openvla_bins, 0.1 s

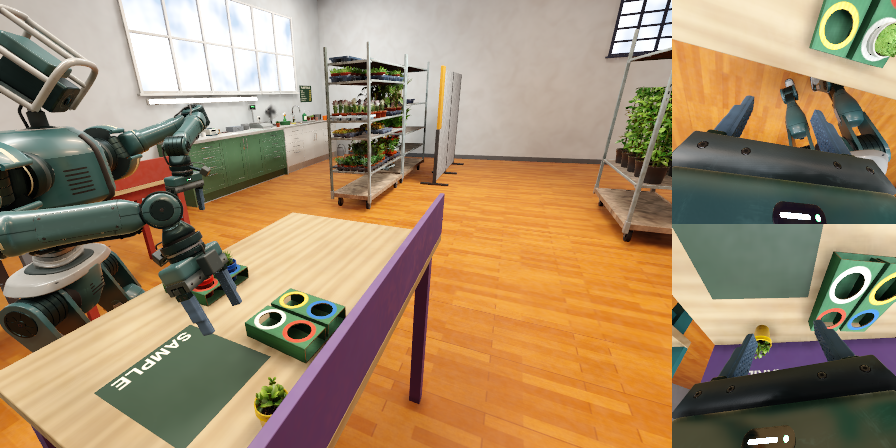R -210 162 588, 40 89 22, 25 -34 91, 80. L -483 -45 1067, 4 93 36, -44 34 -83, 80. Base. Camera 501, -4 -93 -36

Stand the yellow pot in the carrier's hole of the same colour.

137 135 113 129 135 124 185 128 128 128 128 128 128 185 128 128 128
